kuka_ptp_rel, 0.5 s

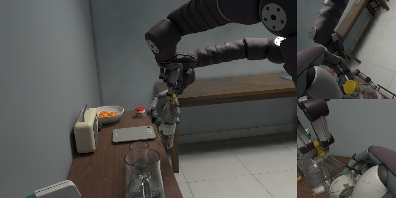R joints 14 47 37 70 16 61 -31, 626 0 1022, -48 54 -69, 66 74 12, 49, tips 17 9 140, 21 72 141, 4 74 140, -13 71 136, -28 68 120. L joints -15 17 12 91 12 44 -63, 597 11 1125, 23 -11 -97, -27 95 -17, 22, tips 18 -23 140, 24 -60 140, 6 -60 140, -9 -37 57, -23 -35 52. Torso joints 482. Camera 115 723 1358, 61 -74 -27, -78 -62 -6

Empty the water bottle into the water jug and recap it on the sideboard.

R: PTP_REL {A1 -0.03, A2 0.03, A3 -0.01, A4 0.01, A5 0.00, A6 -0.05, A7 0.00}
R: GRIP(34.3)
L: GRIP(48.5)
L: SET_thumb({thumb_x 5.4, thumb_y 39.4, thumb_z 6.3})
L: SET_index({index_x 2.0, index_y -27.5, index_z 3.4})
L: SET_middle({middle_x -0.3, middle_y -27.4, middle_z 4.2})
L: SET_ring({ring_x 0.0, ring_y 2.0, ring_z 5.1})
L: SET_little({little_x 1.0, little_y 2.0, little_z 5.1})
